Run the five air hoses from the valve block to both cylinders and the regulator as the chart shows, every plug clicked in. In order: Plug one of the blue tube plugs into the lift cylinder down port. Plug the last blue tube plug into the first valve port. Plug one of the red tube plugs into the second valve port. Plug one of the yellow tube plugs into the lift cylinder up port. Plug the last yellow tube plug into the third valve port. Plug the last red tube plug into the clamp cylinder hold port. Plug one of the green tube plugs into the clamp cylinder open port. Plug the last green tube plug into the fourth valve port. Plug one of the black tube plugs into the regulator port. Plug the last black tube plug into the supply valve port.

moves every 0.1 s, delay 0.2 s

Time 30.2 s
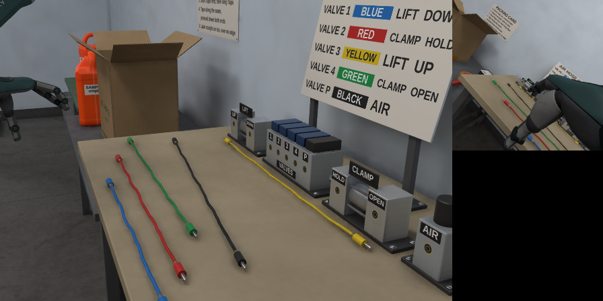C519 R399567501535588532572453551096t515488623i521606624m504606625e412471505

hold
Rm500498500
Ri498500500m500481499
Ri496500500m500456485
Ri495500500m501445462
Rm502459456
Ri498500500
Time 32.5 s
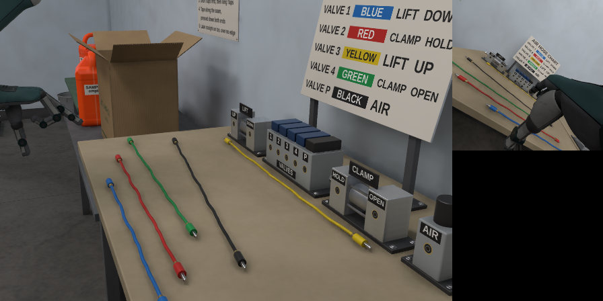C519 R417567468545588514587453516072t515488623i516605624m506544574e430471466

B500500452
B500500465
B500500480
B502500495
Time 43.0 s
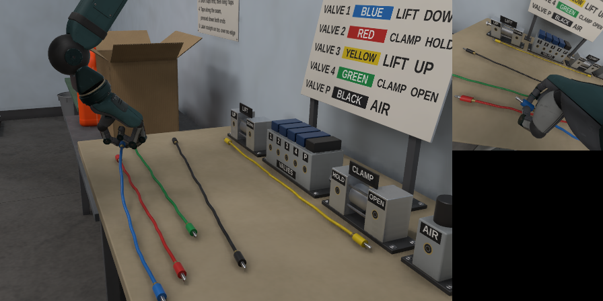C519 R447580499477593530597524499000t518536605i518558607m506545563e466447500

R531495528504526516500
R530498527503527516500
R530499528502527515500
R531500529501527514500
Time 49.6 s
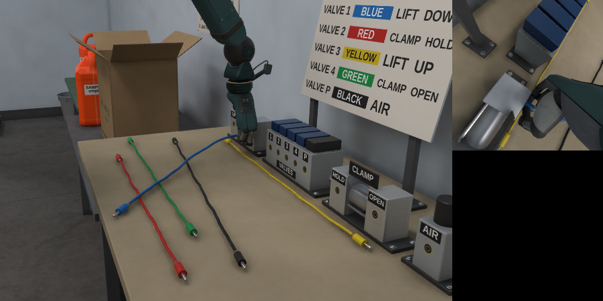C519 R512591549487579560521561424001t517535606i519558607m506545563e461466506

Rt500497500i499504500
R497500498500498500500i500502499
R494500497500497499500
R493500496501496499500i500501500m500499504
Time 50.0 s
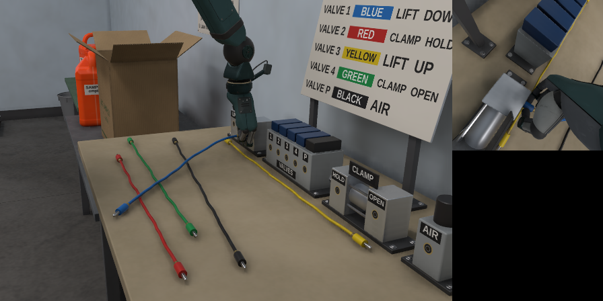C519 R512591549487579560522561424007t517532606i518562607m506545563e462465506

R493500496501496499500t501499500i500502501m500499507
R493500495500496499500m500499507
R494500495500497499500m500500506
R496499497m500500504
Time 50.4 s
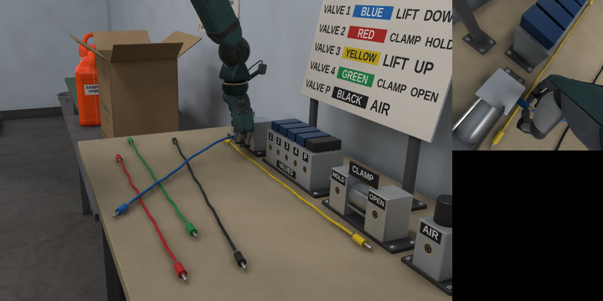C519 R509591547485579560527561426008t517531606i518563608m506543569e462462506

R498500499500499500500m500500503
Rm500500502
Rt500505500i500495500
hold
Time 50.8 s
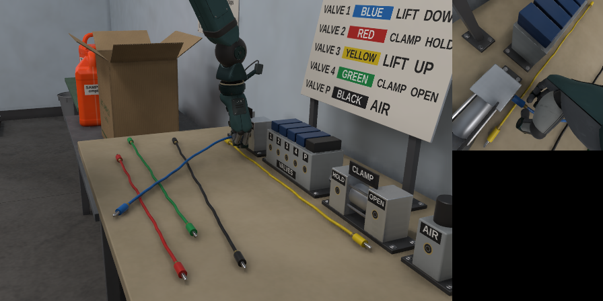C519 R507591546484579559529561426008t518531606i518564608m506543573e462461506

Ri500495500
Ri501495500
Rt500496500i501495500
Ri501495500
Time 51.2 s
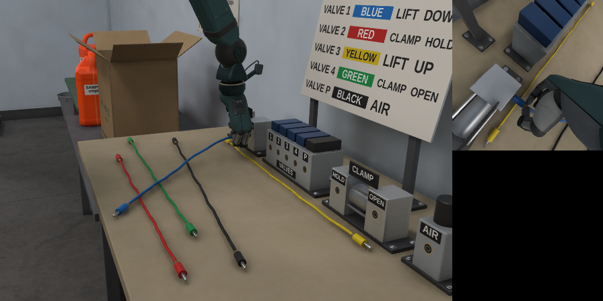C519 R507591546484579559529561426001t518535606i518558608m506543574e462461506

Ri500495500
Ri500495499
Rt500502500i500498499
Rt501509497i502494495m500500498
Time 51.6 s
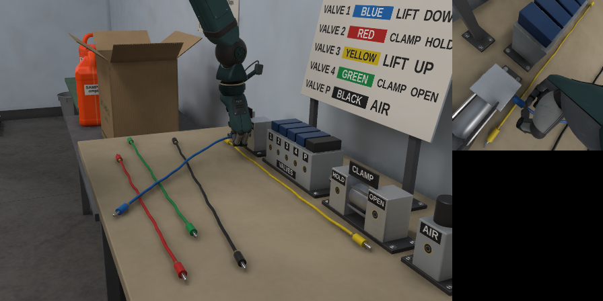C519 R507591546484579559529561426002t518531606i519553608m506543574e462461506

Rt502517492i503487490m500500497
Rt503521488i504482486m500500497
Rm500500497
Rt502519489i504482487m500500497
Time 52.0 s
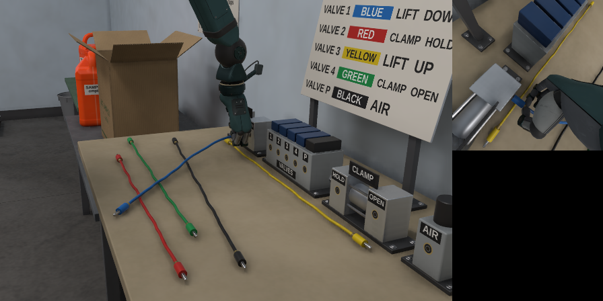C519 R507592546484579559529561426000t518535605i520551607m506543571e462461506

Rt502520488m500500497
Ri504481486m500500497
R501499501m500500497
R503499501t503521487m500500497
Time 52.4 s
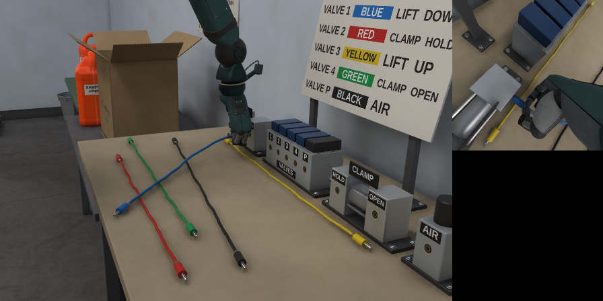C519 R507591546484579559529561426000t518536606i519551608m507543568e462461506

R505499503i505480485m500500497
R508498504m500501498
R511497506i505480484m500501498
R513496507m500501499
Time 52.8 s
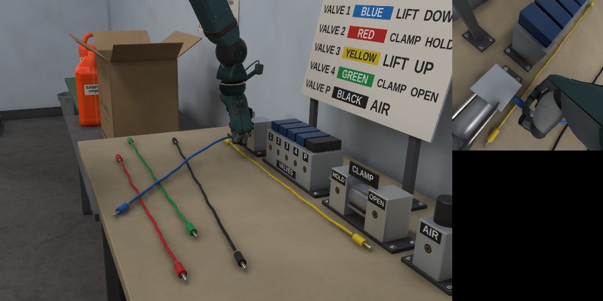C519 R508591547484579559529561426000t517536606i519551608m507544564e462461506

R514496508m500501499
R513496507
R514495508
R514496509
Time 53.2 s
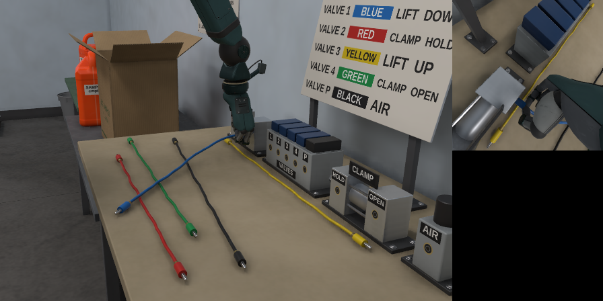C519 R509591547483579559528561426000t517536606i519552608m507545563e462463506

R513496508
R508498505
R502500502
R498501500
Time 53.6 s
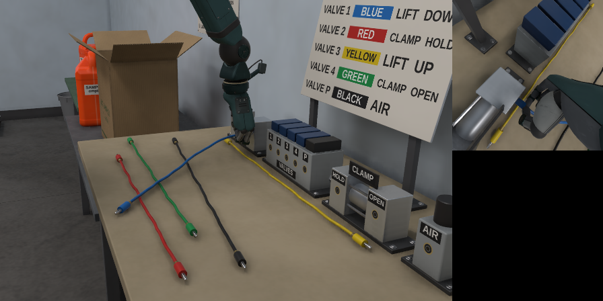C519 R509591547484579559529561426000t517536607i519552609m507545563e462463506

R496501498
R496501498
hold
hold
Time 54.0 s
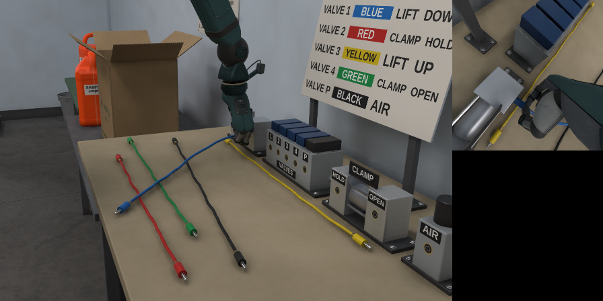C519 R509591547484579560529561427000t518536607i519551608m507545563e462461506

R497501499
R500500500500500500500 B500500500
hold
hold
hold
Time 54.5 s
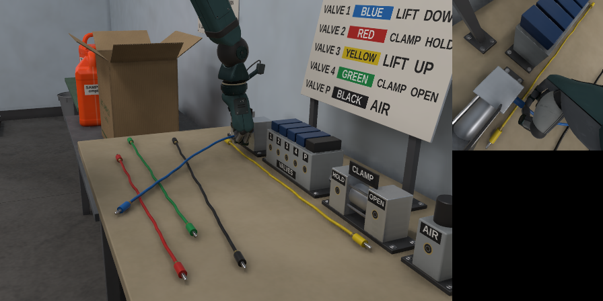C519 R509591547484579559529561427000t517536607i519551608m507545563e462461506

Rt503521486
R498500499t503517489i504485487m500500502
R497500499t501505496i501499495m500500504
Rt500494500i499512499m500497508
R497501499t500492501i498515500m500499506
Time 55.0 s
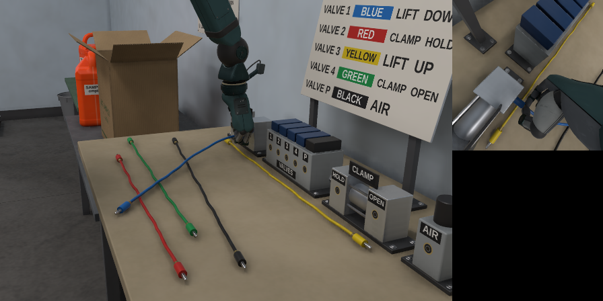C519 R509591547484579560529561427000t518536606i519552608m507545564e462461506

Rt499490502i498514501
Rt500494501i499506501m500501505
Rt500498499
Rt500500499
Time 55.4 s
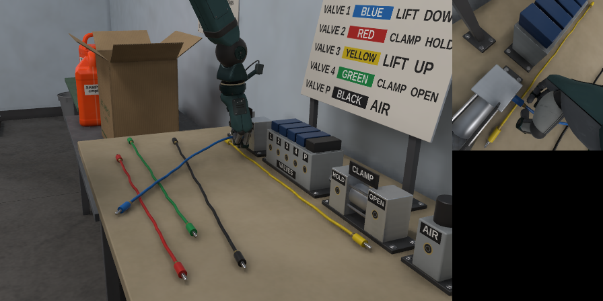C519 R508591547484579560529561427013t517528607i517567608m507544570e462461506

hold
R500499500
R501494496
R502486491
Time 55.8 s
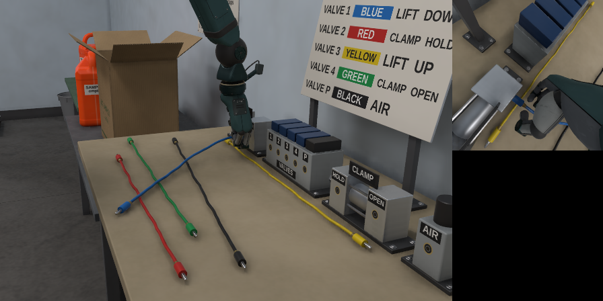C519 R508591547484579560529561427014t518527606i517567608m507544574e462461506

R500477482501499499500
R496472474501496497500
R486473464501491495500
R476477456501487494500
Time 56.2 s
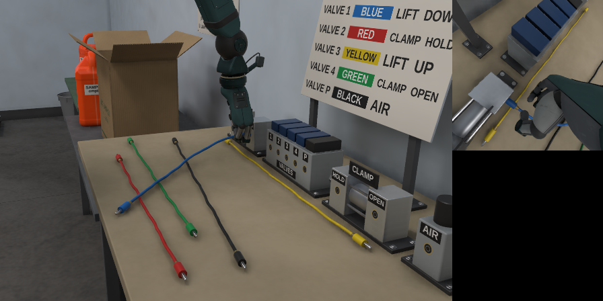C519 R508583540485579560532561428014t517527606i517567608m507544574e464449503

R468484451501485492500
R465489450500483491500
R464494450499482490500
R465496450498481489500
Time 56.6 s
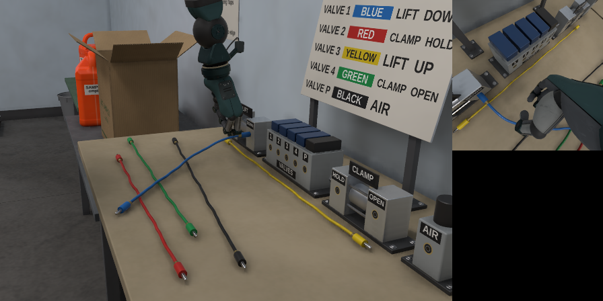C519 R496576521481579558553558438014t517527606i517567608m507544574e466433496

R465498451497481488500
R465499451495481488500
R465500452494482487500
R465500452493484487500
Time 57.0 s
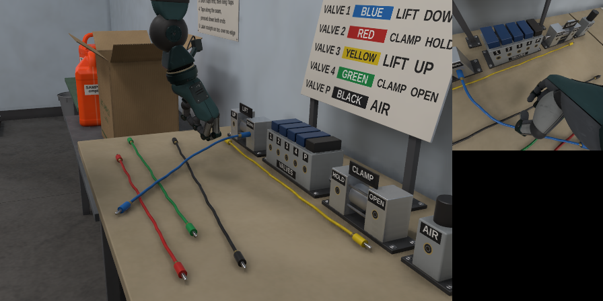C519 R482575500481585549576544453014t517527606i517567608m507544574e470430486

R464502451491485487500
R464504450490487488500
R463507450489491489500
R463510450488494489500
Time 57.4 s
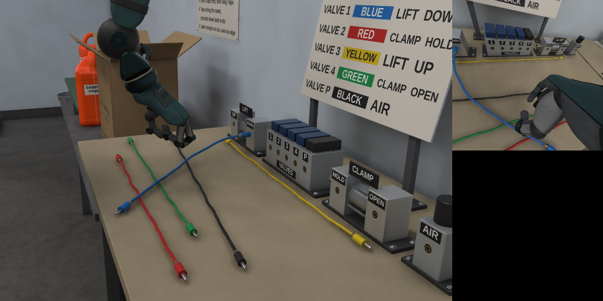C519 R467575479488593534591524468013t517527606i517567608m507544574e475437472

R464517452488497491500
R467523455488501493500
R472527463490503495500
R478527472492503496500
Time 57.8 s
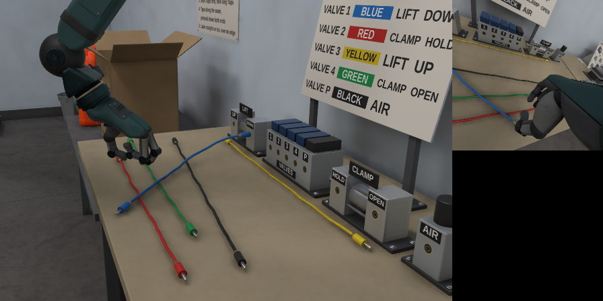C519 R453582460499598518595507470014t517527606i517567608m507544574e477457452

R488523486494500497500
R497518498497497499500
R501511503
hold
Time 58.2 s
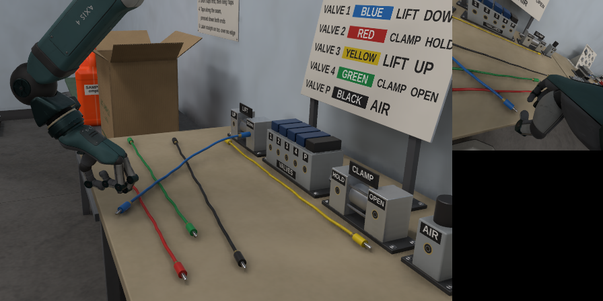C519 R448591453503599510595500469014t517527606i517567608m507544574e474471443

hold
hold
hold
hold
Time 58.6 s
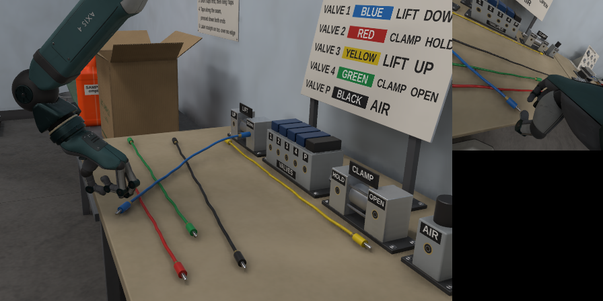C519 R448592453503600510595500470014t517527606i517567608m507544574e474472443

hold
R504504504500497500500t500501500i500499499
R508509509499494500500t500505499i501495498m500500498
R510511512499493500500t500502499i500498499m499500500
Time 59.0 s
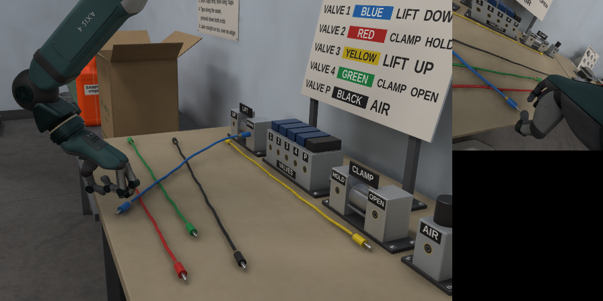C519 R448593454503600510596500471013t517527606i517567608m507544574e474472444

R509511512499493500500t500506498i501495498m500500498
R507510510500494500500t500499501i500501501m500500501
R505509507500496500500t500501500i500497500m500500499
R503509504t500497501i499502501m500500501
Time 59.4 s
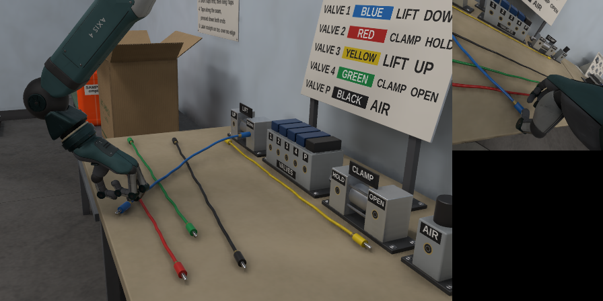C519 R452597458502600509598500481007t518532605i518563606m506544573e474474451

R500508502t500499501i500501501
R496505502500499500500t500499501
R492502503
R490500504500498500500
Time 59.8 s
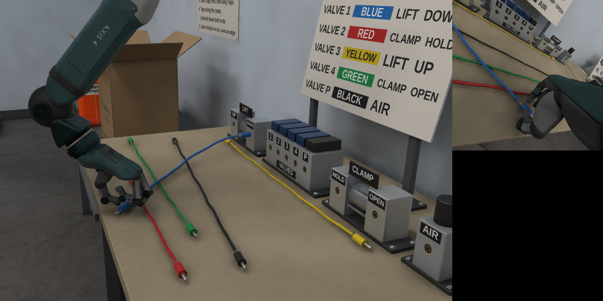C519 R452600459502600509598500482009t517530606i518564608m506544574e474476453

R491500504
R494503502500499500500
R497505501
R500505500
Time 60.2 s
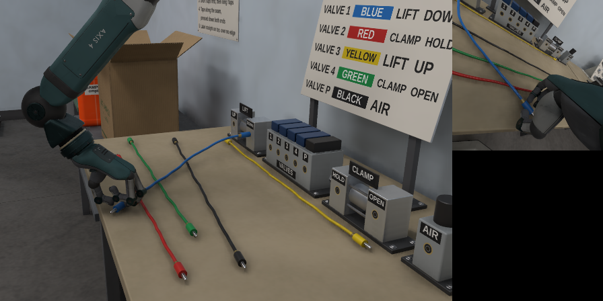C519 R449601461501600509599500484009t517530607i518564608m506544574e473479454

R500503500499499500500t500501500i500499500
R500502501495493499500t500503499i500497499
R501501501491487499500t500501500i500499500
R501500501489484499500t500502499i500498499
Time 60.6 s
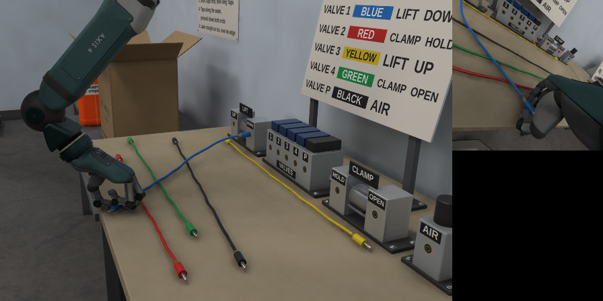C519 R448602461502600506599499488008t518531606i518563608m506544574e473480455

R501500501488483498500t500504498i500496498m500500497
R500500501488483498500
R500500501488483498500m500500497
R500499501488483498500t500501500i500498500m500500497
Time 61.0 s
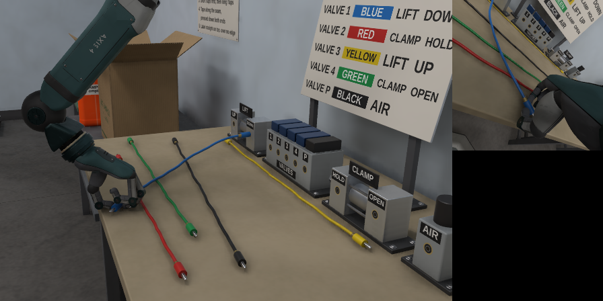C519 R449603460504599490599497513004t518534605i518561607m507544572e473481458

R500500501488483498500i500499500m500500497
R499500501488483498500t500500501m500500497
R499500501489484498500t500502500m500500499
R499501500493490499500t501508496i502492496
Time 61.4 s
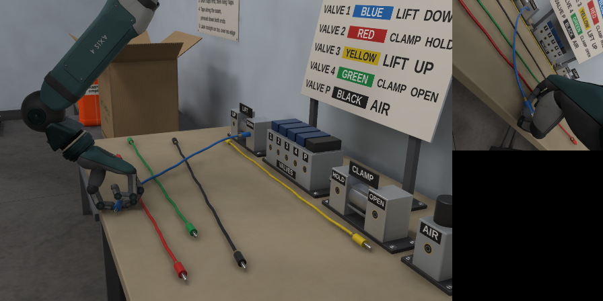C519 R449602460512596475593498537004t518533606i518561607m507544568e472481461

R500501500t502515492i503486492m500500499
Rt502518489i504483490m500500498
R500501500500500500500t502517490m500500497
Rt502518490i503484491m500500497
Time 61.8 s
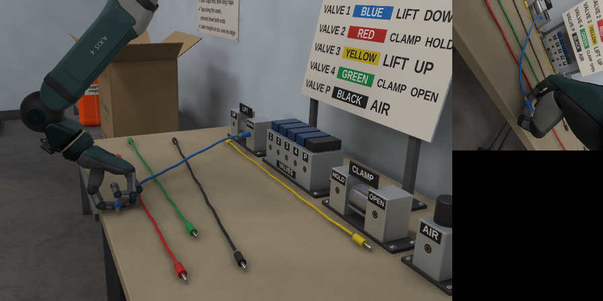C519 R449602460515594470589500545001t519536605i519559606m507544567e472482462

Ri503484492
R500500500m500501498
hold
hold
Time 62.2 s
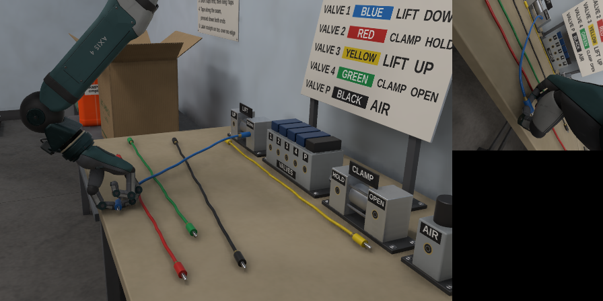C519 R449602460515594470589500545000t519536605i519559606m507544564e472482462

hold
hold
hold
hold
R500492500
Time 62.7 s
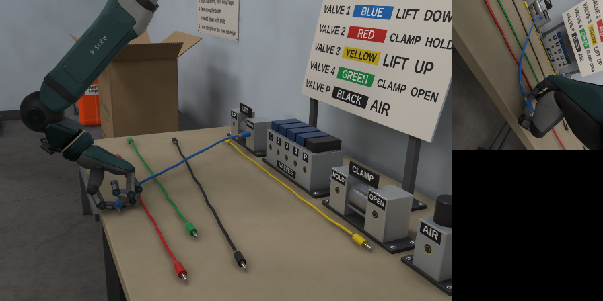C519 R449602460515594470589500545001t519536605i519559606m507545563e472482462

R501482501499498501500
R506472505497494502500
R512467510495488504500
R520465518492482506500i503483490
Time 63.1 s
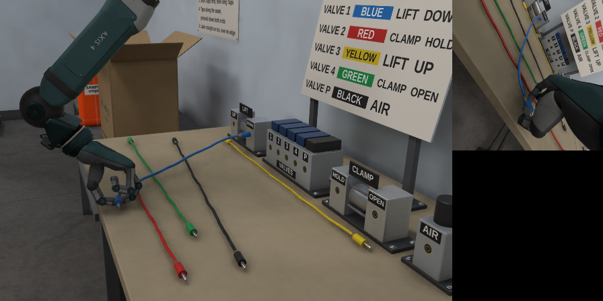C519 R450597460515594470589501546001t518536605i519559607m507545563e474475463

R527467524490478508500
R532473528489475508500
R535480530488474508500
R536487532488474509500
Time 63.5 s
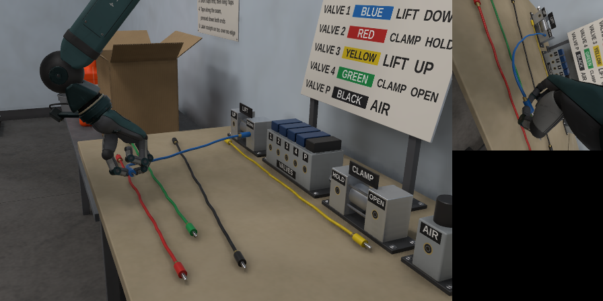C519 R459584467516591463573515567001t518536605i518559606m507545563e476451475

R536491533488475509500
R536495533488475509500
R536497533488474509500
R536499533489474509500
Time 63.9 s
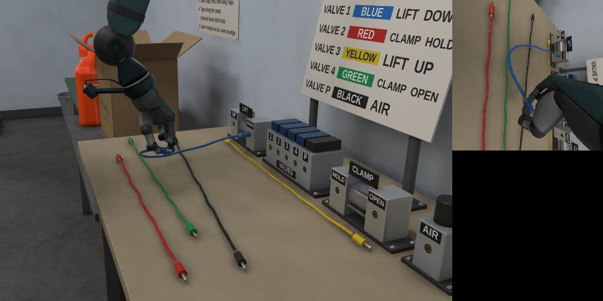C519 R473579479521586454541535584000t518536605i518559606m507545563e471434485

R536500533489475510500
R537501534490475510500
R538501534490475510500
R539503534491475510500
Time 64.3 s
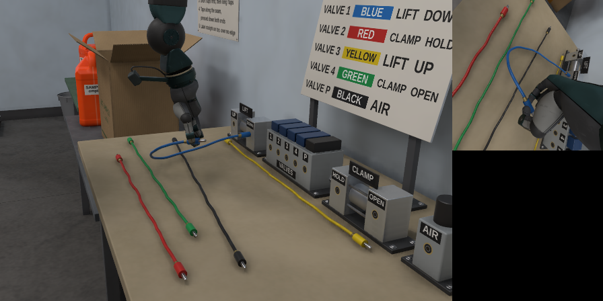C519 R489578492528581449504552585000t518537605i518559606m507545563e468432492

R540505534492476510500
R541510534493478509500
R540514532495481508500
R534520525496485506500
